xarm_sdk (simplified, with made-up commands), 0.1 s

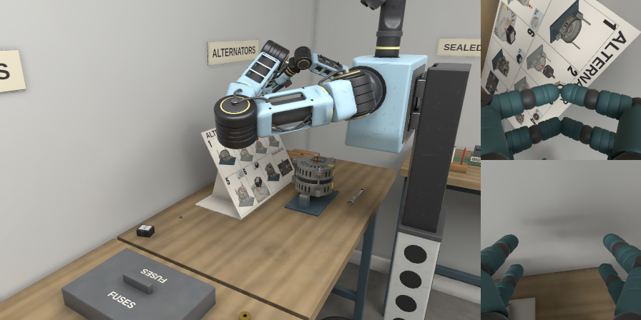R 586 -301 330, 78 -9 -61, -11 -99 0, 87, tips 19 -52 131, 19 52 131, -19 52 131, -19 -52 131. L 426 117 315, 50 -19 -84, 79 50 36, 0, tips 19 7 109, 19 -9 109, -19 -6 107, -19 6 107. Base. Camera -151 1065 565, 50 -79 -34, -85 -53 0
right.set_servo_cartesian([585.7, -300.6, 330.2, 179.9, -52.2, -6.6])
right.set_gripper_position(662)
right.move_thumb(18.7, -51.6, 130.9)
right.move_index(18.6, 51.6, 131.4)
right.move_middle(-18.6, 51.8, 131.4)
right.move_ring(-18.6, -51.7, 131.3)
left.set_servo_cartesian([425.7, 117.3, 314.5, 156.8, 23.4, 112.7])
left.set_gripper_position(2)
left.move_thumb(18.6, 7.4, 109.2)
left.move_index(18.6, -9.1, 108.8)
left.move_middle(-18.6, -5.9, 107.3)
left.move_ring(-18.6, 6.0, 107.3)
base.move(0.0, 0.0, 0.0)

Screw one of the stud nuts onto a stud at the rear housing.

right.set_servo_cartesian([585.8, -300.7, 330.2, 180.0, -52.2, -6.5])
right.set_gripper_position(659)
right.move_thumb(18.7, -51.8, 130.9)
right.move_index(18.6, 52.1, 131.4)
right.move_middle(-18.6, 51.7, 131.4)
right.move_ring(-18.6, -52.5, 131.1)
left.set_servo_cartesian([389.4, 51.5, 338.1, 163.4, 28.9, 117.1])
left.set_gripper_position(0)
left.move_thumb(18.7, 3.6, 106.1)
left.move_index(18.6, -2.3, 103.9)
left.move_middle(-18.6, -2.3, 105.0)
left.move_ring(-18.6, 2.4, 105.0)
